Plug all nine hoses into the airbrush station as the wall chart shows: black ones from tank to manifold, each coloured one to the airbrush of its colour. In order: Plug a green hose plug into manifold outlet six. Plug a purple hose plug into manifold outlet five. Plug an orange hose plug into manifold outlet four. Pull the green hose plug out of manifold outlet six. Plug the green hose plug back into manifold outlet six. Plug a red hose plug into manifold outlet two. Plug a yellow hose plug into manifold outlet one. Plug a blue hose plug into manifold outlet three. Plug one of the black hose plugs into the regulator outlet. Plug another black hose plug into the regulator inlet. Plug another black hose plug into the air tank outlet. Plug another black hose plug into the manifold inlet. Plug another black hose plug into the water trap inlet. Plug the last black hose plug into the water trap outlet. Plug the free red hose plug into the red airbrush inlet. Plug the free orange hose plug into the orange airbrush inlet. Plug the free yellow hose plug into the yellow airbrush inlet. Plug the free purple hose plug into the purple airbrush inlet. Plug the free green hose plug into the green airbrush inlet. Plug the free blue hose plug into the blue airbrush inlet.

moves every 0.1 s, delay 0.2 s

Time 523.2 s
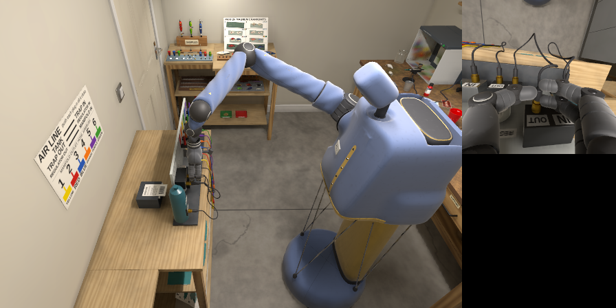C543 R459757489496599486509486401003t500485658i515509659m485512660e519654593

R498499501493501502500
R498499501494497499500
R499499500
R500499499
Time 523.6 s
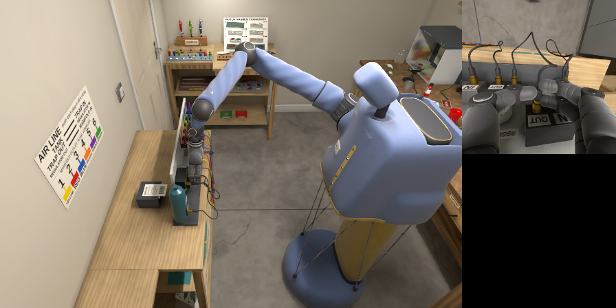C543 R459757489494598481507481402003t500485658i515509659m485512660e520654596

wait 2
Rt500516490i500488494m500486493
Rt500507495i500498497m500495496
R499499499t500497500i500508500m500505499
Rt500493501i500512501m500508500
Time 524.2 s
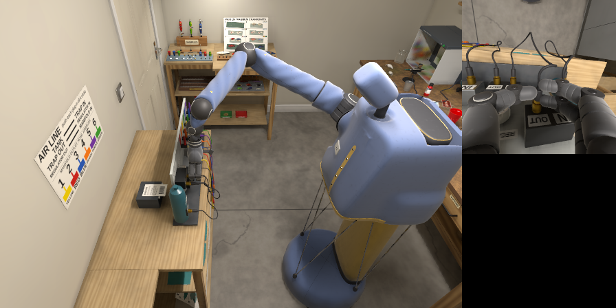C543 R459757489495598479508479402003t500485658i515509659m485512660e521655598

Rt500492502i500512502m500508501
Rt500493501i500507501m500506501
Rt500498500m500502501
R503497499i500499500
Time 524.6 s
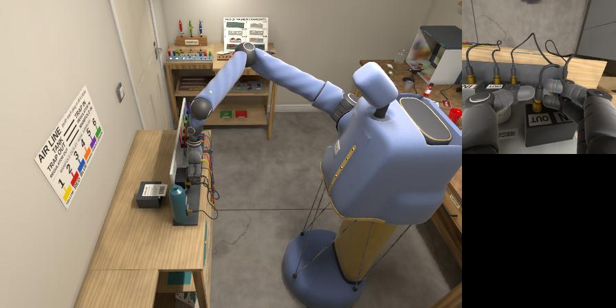C543 R458758489495598479508479402016t500480659i515519660m485519660e520655598

R509490499i500499500
R518482499
R534480499501499501500
R548485499e513489517
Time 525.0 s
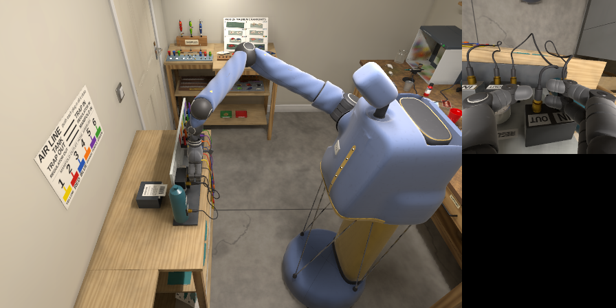C543 R460756489495598479508479402021t500478659i515521660m485521660e521655598

R558494499499500499500e513497523
R560505502497502498500e512510531
R555522509491504495500e514532547
R545536516486507492500e519549560
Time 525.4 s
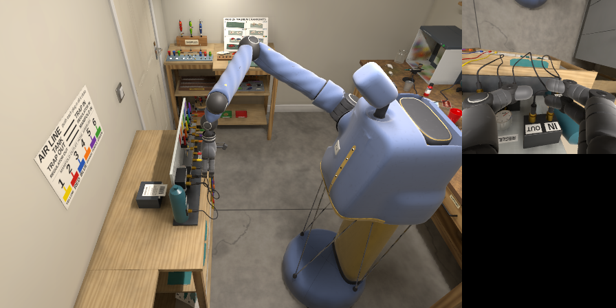C543 R478750489494598479508479402020t500478659i515520660m485521660e526650606

R533546524483512490500e526562568
R524550526481516489500e533569568
R516551526481519487500e538570565
R511550526481521486500e543569558
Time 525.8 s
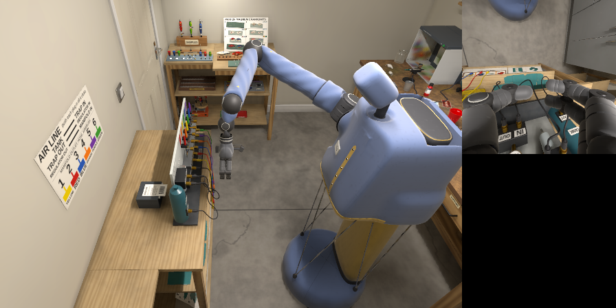C543 R496764496499593464495464407020t500478659i515520660m485521660e533667628

R508551526480522485500e549566555
R507552527480522485500e551561549
R506551527481522485500
R506552528481522485500
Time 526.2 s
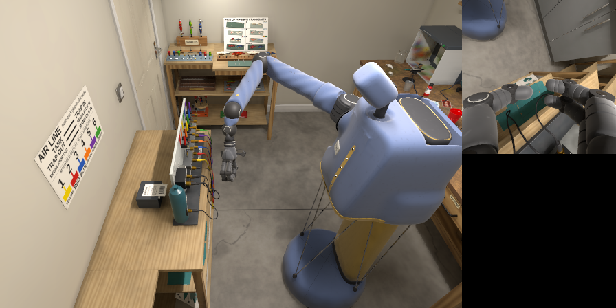C543 R501785506503580440461446425020t500478659i515520660m485521660e548694652

R505552528482522486500
R504551529482522487500e545536523
R503549529483522489500e540529518
R501550531484523491500e538529515
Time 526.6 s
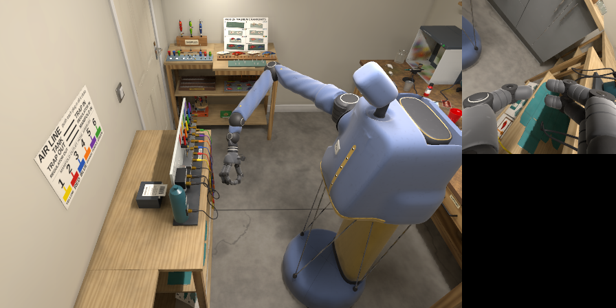C543 R502805517498563422430444457020t500478659i515520660m485521660e568715667

R501549532485523492500
R500550534486523493500
R498549534486523494500
R496548535487523496500
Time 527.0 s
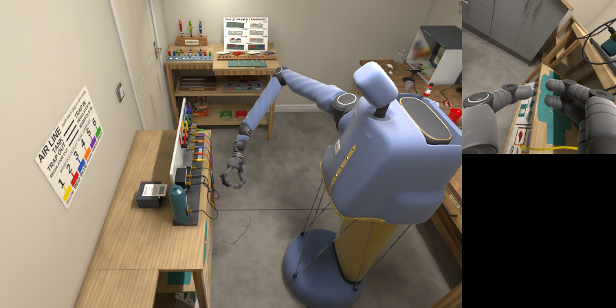C543 R502825530480546413413451493020t500478659i515520660m485521660e582726673

R495547535488523497500e517535497
R494547535488524498500e513538493
R494546534489524500500e510541490
R495545534489524501500
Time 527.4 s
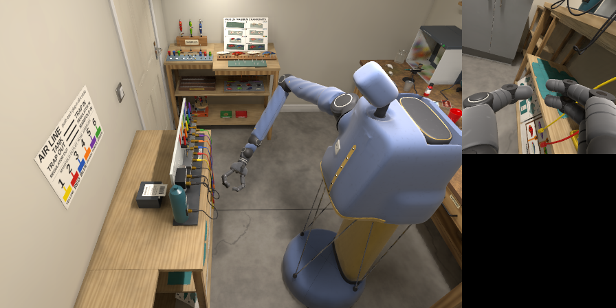C543 R498845544457533416413460529020t500478659i515520660m485521660e592740674

R494545534489524501500
R493545534489525501500
R493546532489526502500e509560472
R492548530489527503500e509567464
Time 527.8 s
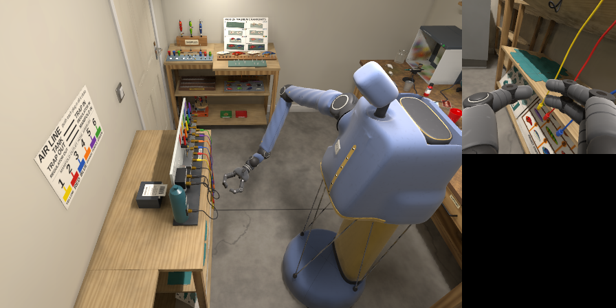C543 R494863559432521429427469561020t500478659i515520660m485521660e596757670

R489548528488529504500e511572456
R488548525488530503500e513574449
R488545520488529503500e512569445
R488539512489526502500e510561445
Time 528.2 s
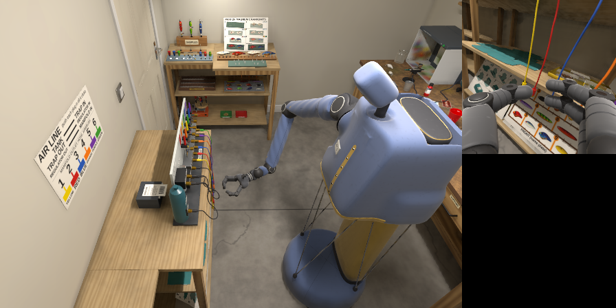C543 R488882572411509455454481587020t500478659i515520660m485521660e600782657

R489531506491522501500e507550450
R491523502493517501500e504537459
R494516500495512501500e502526469
R498507499498507500500e501513482
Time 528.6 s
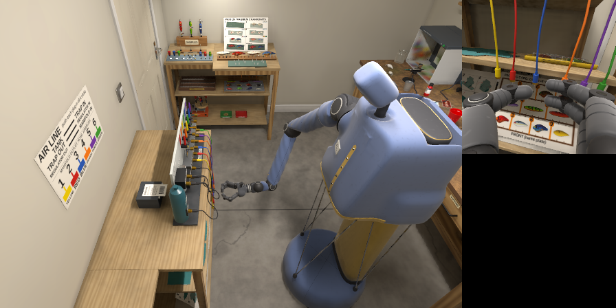C543 R482898579401502486486495599020t500478659i515520660m485521660e604805637

Re501505493
hold
hold
R498495490t500497500i500503500m500503500
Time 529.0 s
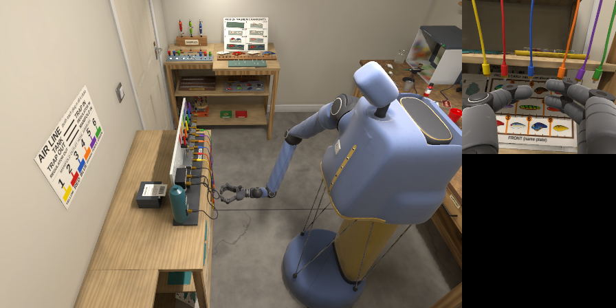C543 R480902579400501496496500600020t500478659i515520660m485521660e605812629

R496491478499500500500
R494487469498501500500
R494487467498501500500e492503491
R489487467498500500500e488503490
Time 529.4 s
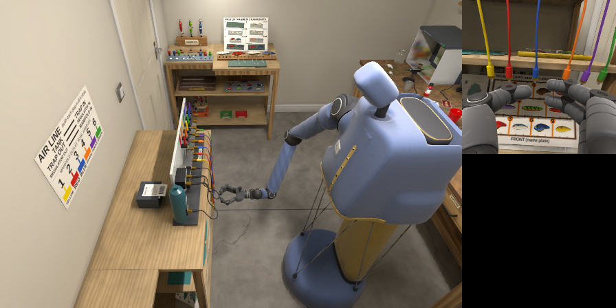C543 R479901575400501496496501600024t500476659i515522660m485522661e604812628

R484489471498500500500e487503489
R480492481
R479495490
R482497496
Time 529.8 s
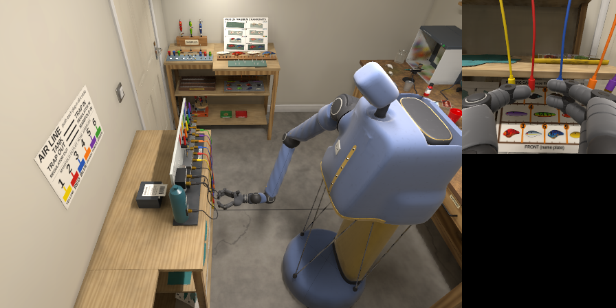C543 R475896562400502497497504600026t500475659i515523660m485523661e600814623

R487498499
R493499501
hold
hold
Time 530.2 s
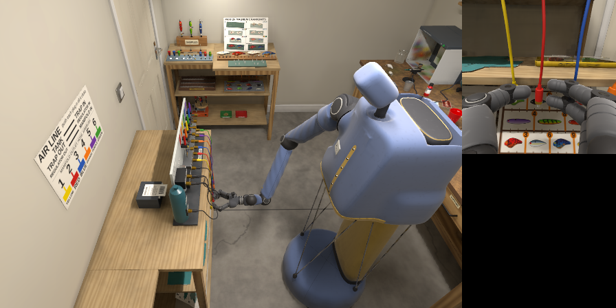C543 R468896559400502497498504600026t500475659i515523660m485524661e597815620

hold
hold
hold
hold
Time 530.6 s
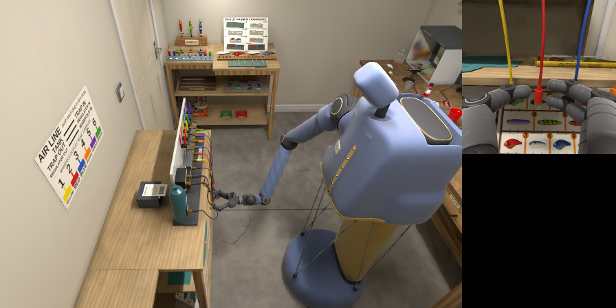C543 R467896559400502497497504600026t500475659i515523660m485524661e597815620

hold
hold
hold
hold
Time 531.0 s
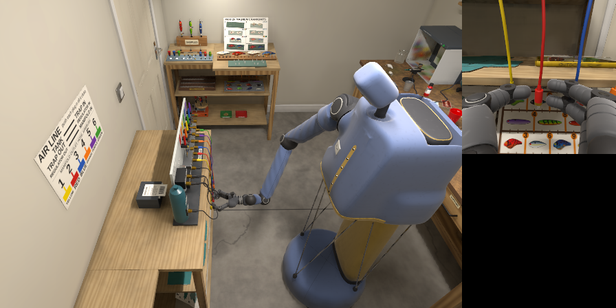C543 R467896559400502497497504600026t500475659i515523660m485524661e597815620

hold
R501497500501500497500
R502496500501500494500t500500499
R501496501501500495500
